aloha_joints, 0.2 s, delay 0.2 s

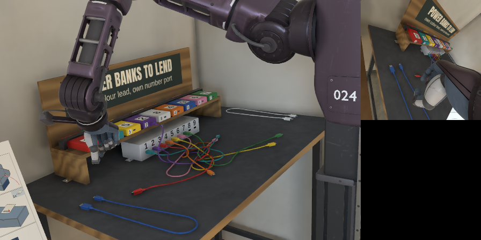R joints -23 122 -30 108 -84 66 -18, 229 -521 1003, 0 0 -100, -84 -55 0, 11, tips 15 23 90, 14 56 91, 6 36 62, -8 34 55, -18 32 50. Torso joints 752. Base. Camera 756 123 1322, -76 -59 -29, -59 80 -9
[-0.396, 2.137, -0.527, 1.887, -1.462, 1.159, -0.321, 0.13, 0.015, 0.023, 0.090, 0.014, 0.056, 0.091, 0.006, 0.036, 0.062, -0.008, 0.034, 0.055, -0.018, 0.032, 0.050, 0.752, 0.000, 0.000, 0.000]

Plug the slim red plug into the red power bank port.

[-0.324, 2.162, -0.642, 1.982, -1.480, 1.111, -0.255, 0.13, 0.015, 0.023, 0.090, 0.015, 0.057, 0.091, 0.006, 0.036, 0.061, -0.008, 0.034, 0.055, -0.018, 0.032, 0.050, 0.752, 0.000, 0.000, 0.000]
